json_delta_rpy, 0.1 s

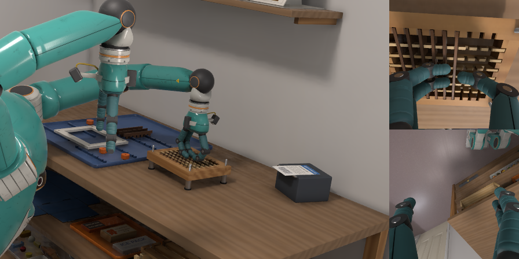R 292 -329 270, 0 0 -100, 0 100 0, 126, tips 0 -75 146, 12 74 147, -12 74 147. L 588 178 56, -1 0 -100, 45 -89 0, 10, tips 0 14 129, 12 -13 130, -12 -13 130. Base. Camera 177 -1576 637, 22 94 -26, 97 -20 11

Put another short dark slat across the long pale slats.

{"left": {"position": {"x": -1.5, "y": 2.6, "z": 11.1}, "grip": 0.07}}
